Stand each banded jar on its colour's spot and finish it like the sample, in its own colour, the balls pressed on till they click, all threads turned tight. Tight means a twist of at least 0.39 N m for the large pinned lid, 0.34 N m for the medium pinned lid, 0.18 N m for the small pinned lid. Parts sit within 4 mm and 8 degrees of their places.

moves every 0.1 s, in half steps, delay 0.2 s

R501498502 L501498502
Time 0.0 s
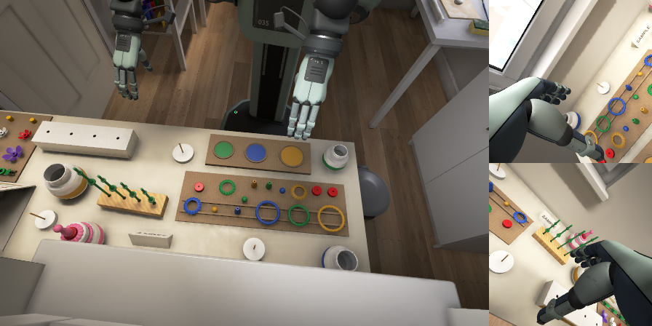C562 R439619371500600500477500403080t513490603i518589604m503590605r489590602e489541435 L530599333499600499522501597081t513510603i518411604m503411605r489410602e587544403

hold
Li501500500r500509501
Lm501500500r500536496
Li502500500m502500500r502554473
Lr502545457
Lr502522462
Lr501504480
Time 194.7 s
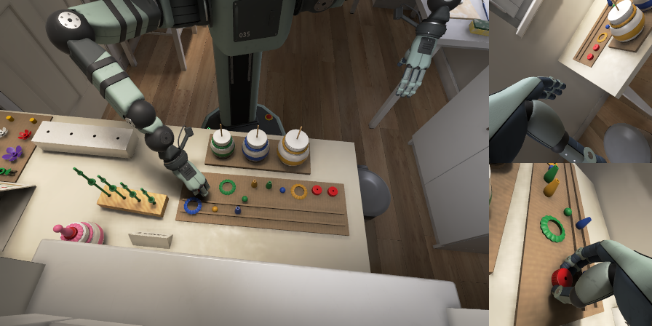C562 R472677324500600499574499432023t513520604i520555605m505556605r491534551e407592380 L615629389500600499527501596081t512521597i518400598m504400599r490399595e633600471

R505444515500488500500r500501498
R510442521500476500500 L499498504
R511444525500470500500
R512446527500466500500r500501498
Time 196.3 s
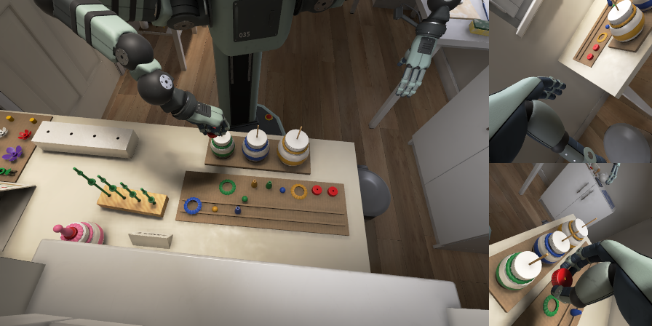C562 R484639350501600497599499512023t513520604i520555605m506556605r491535547e406576389 L615629389500600499527501596081t512521597i518400598m504400599r490399595e633600471

R513492534502492500500
R505496515t502514497m499494498r500501500
R499498504500500500500
hold
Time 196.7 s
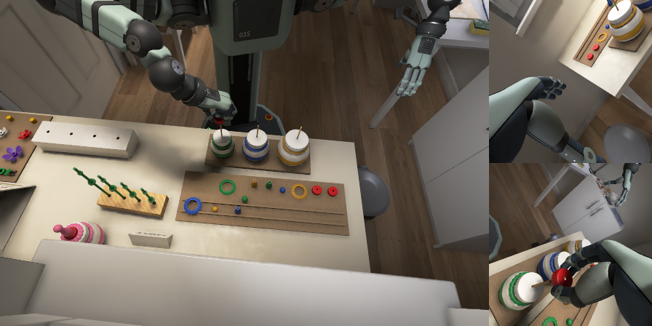C562 R488636358501600498597499523023t513520604i520555605m506556605r491535547e407574389 L615629389500600499527501596081t512521597i518400598m504400599r490399595e633600471

hold
hold
R500514502499500504500
R500528502498500508500
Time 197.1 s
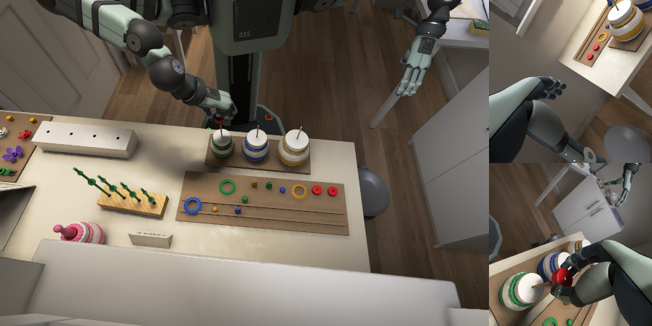C562 R488636358501600498597499523022t513520604i520555605m505555605r491536547e407574389 L615629389500600499527501596081t512521597i518400598m504400599r490399595e633600471

R500530502497500505500
R500526502
R499520504
R497514503
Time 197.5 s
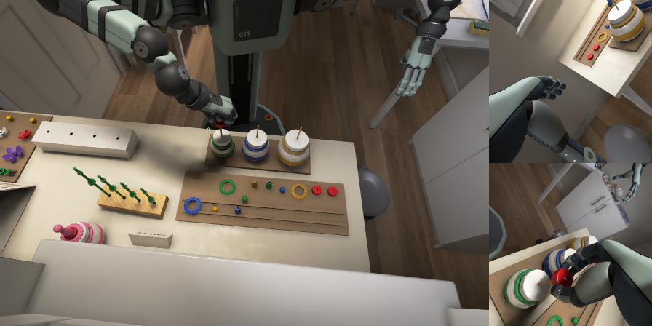C562 R488641358497600497597503523022t513520604i520555605m505555605r491536547e409574387 L616629389500600499527501596081t512521597i518400598m504400599r490399595e633600471

R498510502
R500510500
hold
R498500502
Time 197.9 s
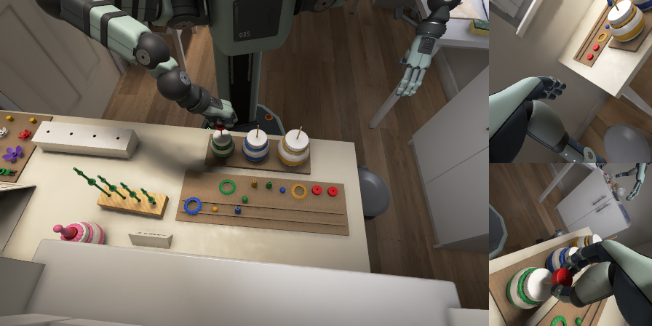C562 R488645358497600497597503523022t513520604i520555605m505555605r491536547e409575386 L615629389500600499527501596081t512521597i518400598m504400599r490399595e633600471

hold
hold
R500516502t500513497
R500532502
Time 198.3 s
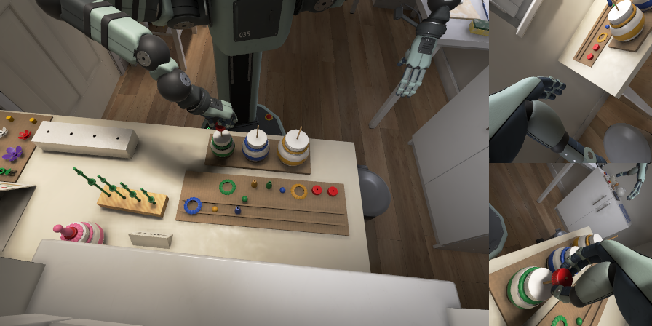C562 R488645358497600496597503523022t513520604i520555605m505555605r491536547e409575386 L615629389500600499527501596081t512521597i518400598m504400599r490399595e633600471

R498536502
R498534502
R500528502
R500520502t501510497i499495499m500496498
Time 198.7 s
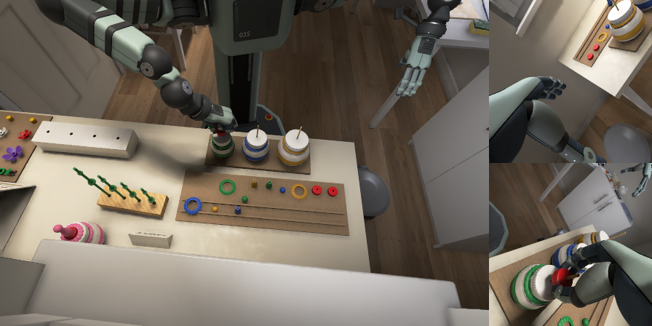C562 R488652358497600497597503523022t513520604i520555605m505555605r491536547e410577384 L615629389500600499527501596081t512521597i518400598m504400599r490399595e633600471

R498510502t500503500i500498500m500498500
Rt500499500i500501500m500501500
hold
Ri500501500m500501500
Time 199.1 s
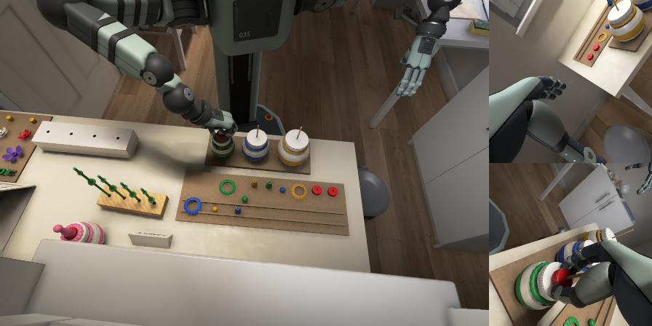C562 R488656358497600496597503523024t512519604i520556605m505556605r491536547e410579383 L615629389500600499527501596081t512521597i518400598m504400599r490399595e633600471

Rt500499500i500501500m500501500
Rt500497500i500503500m500503500
Rt500494500i500506500m500506500r500499502
Rt500497500r500499504
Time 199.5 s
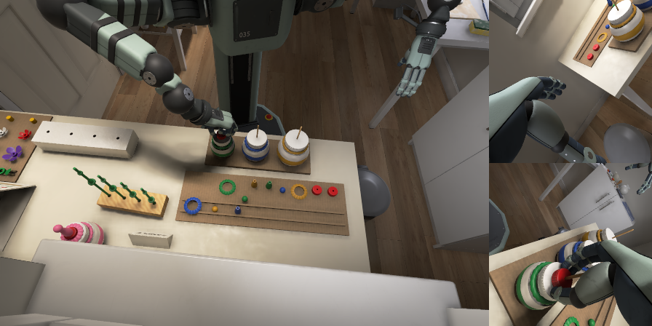C562 R488656358497600496597503523027t512518605i520557605m505558605r491536547e410579383 L615629389500600499527501596081t512521597i518400598m504400599r490399595e633600471

Ri500504500r500499504
Rm501502500r500499505
Rr500499504
Rr500499504
